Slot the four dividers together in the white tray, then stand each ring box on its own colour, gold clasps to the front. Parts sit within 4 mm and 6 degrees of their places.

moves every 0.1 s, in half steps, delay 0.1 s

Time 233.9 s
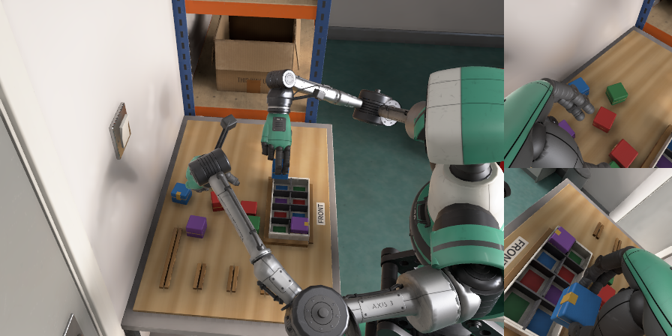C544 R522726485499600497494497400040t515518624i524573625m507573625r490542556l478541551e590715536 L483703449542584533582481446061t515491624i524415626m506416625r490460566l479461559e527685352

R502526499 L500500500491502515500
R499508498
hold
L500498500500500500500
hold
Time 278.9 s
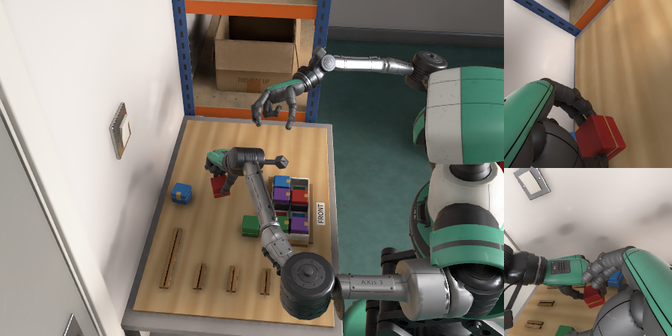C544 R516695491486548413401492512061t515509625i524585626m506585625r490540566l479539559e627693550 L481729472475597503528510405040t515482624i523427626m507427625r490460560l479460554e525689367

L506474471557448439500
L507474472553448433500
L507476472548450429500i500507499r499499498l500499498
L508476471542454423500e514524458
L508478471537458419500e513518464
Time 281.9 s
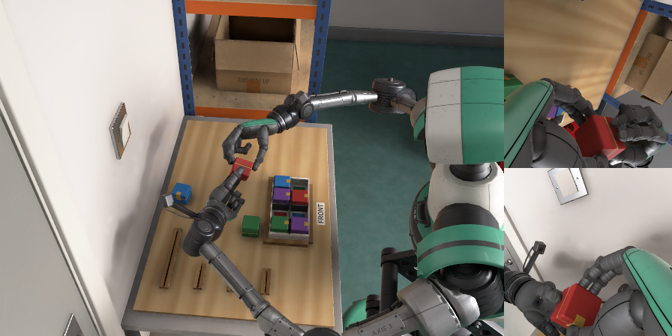C544 R496700461477543413405471511042t515515625i524572626m506572626r490540566l479539559e601710543 L492706455555470578519414453040t515482624i524428626m507427625r490458556l478458551e533712348

Rt500508499i499497499m500497499r500500499l500500499
Rt501512498i499494498m500494499r500500497l500500497
Rt501512498
Rt501512498i499492498m500493498r500500497
Rr500500497l501501498
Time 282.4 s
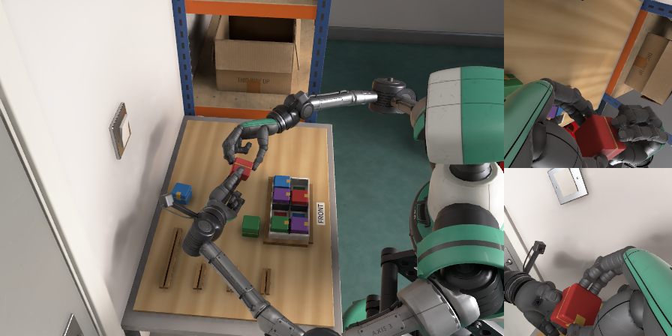C544 R496700461477543413405471511040t515517624i524572626m507572625r490540563l479539557e601710543 L492706455555470578519414453040t515482624i524428626m507427625r490458556l478458551e533712348

Rl501501498 Lt501491499i499505499m499504499r500499500
Rt501512498r500500497l501501498 Lt500497500i500502500m500501500
Ri499493499r500500497l500500498 Lt500501500i500499500m500499500r500501500
Lt500501500r500501500
Rr500501497l500500498 Lt500502500i500498500m500498500
Lt500502500i500497500m500498500
Lt500505500i500493500m500494500r500500501l500501501
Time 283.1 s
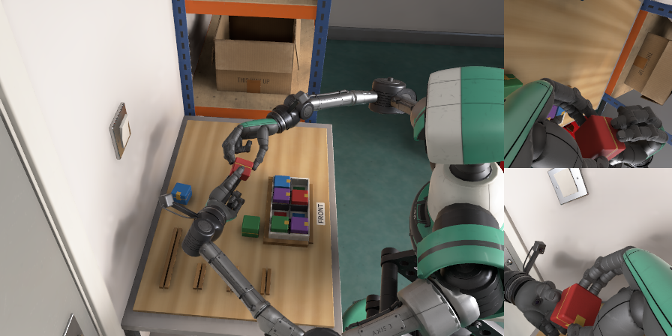C544 R496700461477543413405471511040t515517624i524571626m507571625r490541558l479540552e601710543 L492706455555470578519414453044t515484625i524425626m507425625r490459556l478458551e533712348

Rr499501499l500501499 Lt500507500i500490500m500491500r500501504
Lt500505500l501502505
Lr500501507l501501504
Rr500501499l500501499 Ll501502504
Lr500500504l501501503
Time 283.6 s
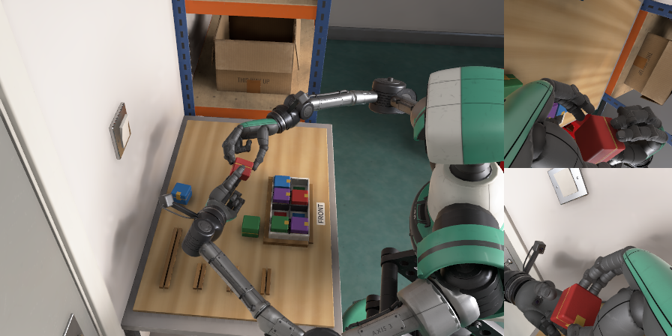C544 R496700461477543413405471511040t515517624i524571626m507571625r490542557l478541551e601710543 L492706455555470578519414453060t515490625i524415626m507416625r490460562l479460555e533712348

Lr500500502
Lr500500502l500500502
hold
Ll500500501
L498500497l500500501
L493504488
R501498502 L484508477499500503500
R505494511502500499500 L474512465494498513500
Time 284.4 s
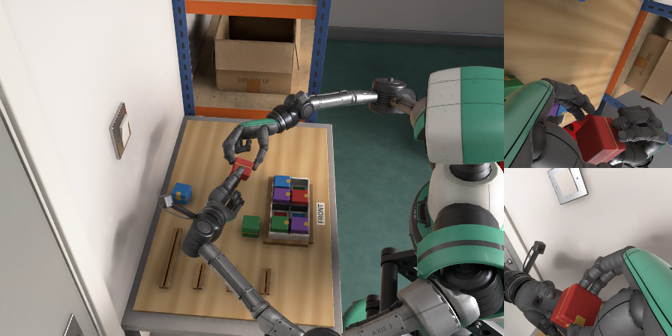C544 R496700461477543413405471511040t515517624i524571626m507571625r490543556l478542551e601710543 L491707454555470578519414453060t515491625i524415626m507416625r490460566l478461559e533712348

R511494519507500496500 L469510458487496529500
R530506514529502487500 L477502467479496550500
R549522503555504478500 L490496483471496567500i500501500
R562538490574506471500 L498490492467500576500
R563552480583508468500 L499490494465506580500e496446479
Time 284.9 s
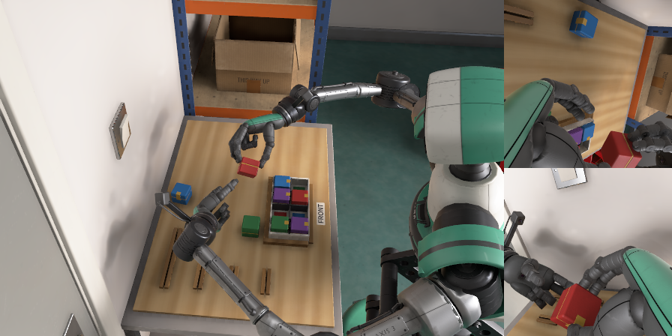C544 R502703464480561424403477507040t515517624i524571626m507571625r490543556l478542551e603704545 L486710446558500581547419466060t515491625i524415626m507416625r490460566l478461559e533706343

R563558473588510467500 L498490497464512579500e494446487
R562562474587510470500 L496492498464518576500
R552572478574508476500 L499494498462522572500
R541576482558506483500 L502492499458526570500
R524568490533502489500 L503492501458530566500
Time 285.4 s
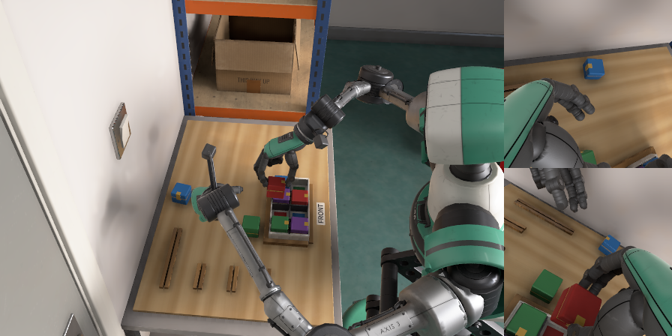C544 R518720462496599485400497507040t515517624i524571626m507571625r490543556l478542551e586698539 L485710444546561564588459477060t515491625i524416626m507416625r490460566l478461559e532694340

R511548495 L502494503459532560500
R502526499 L502498503468526543500
R499510498500500500500 L501500502479516527500
R499500498 L500500500490508511500
hold
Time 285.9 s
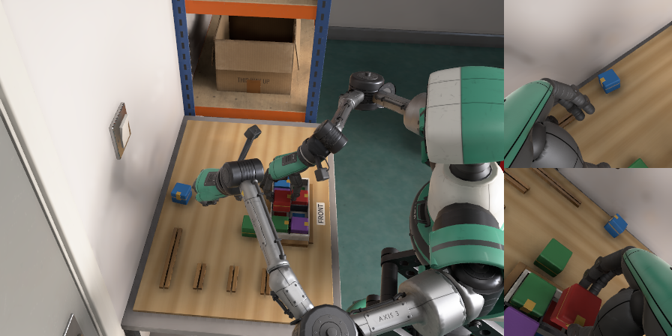C544 R521731462500600500400500508040t515517624i524571626m507571625r490543556l478542551e582700536 L484710443522592532592491463060t515491625i524416626m507416625r490460566l478461559e530688344

L502498499500500500500
hold
hold
R498506501e500494500 L500500500
R497512499501500497500
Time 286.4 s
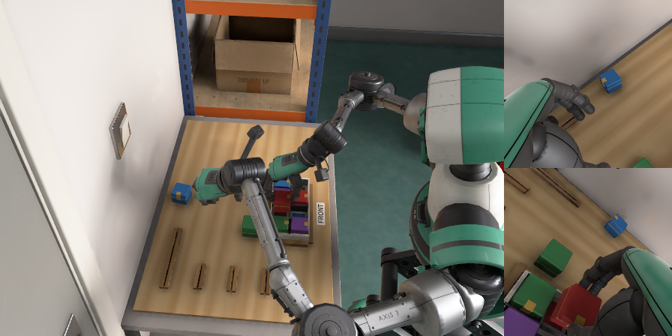C544 R521731461500600500400500508040t515517624i524571626m507571625r490543556l478542551e581700536 L484710443521593530592492462060t515491625i524416626m507416625r490460566l478461559e530687344

R497518499
R500522500
R500530500
R500534500
R500532500
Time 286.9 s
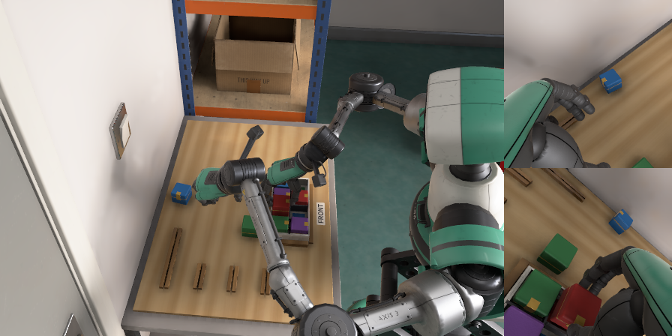C544 R520736461501600500400501508040t515517624i524571626m507571625r490543556l478542551e582701536 L484710443521593530592492462060t515491625i524416626m507416625r490460566l478461559e530687344

R501526502
R501516502
hold
hold
hold
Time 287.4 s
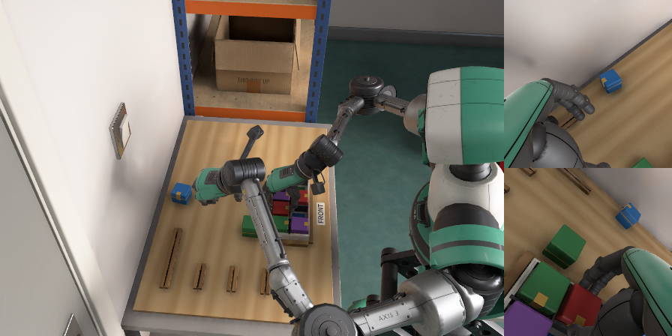C544 R520741462501600500400501508039t515517624i524571626m507571625r490543556l478542551e583704536 L484710443521593530592492462060t515491625i524416626m507416625r490460566l478461559e530687344

Rt500506499i500497499m499497499
Rt500501500i500499500m500499500
Rt500499500i500501500m500501500
Rt500499500i500502500m500502500
Rt500498500i500503500m500503500
Rt500498500i500503500m500503500
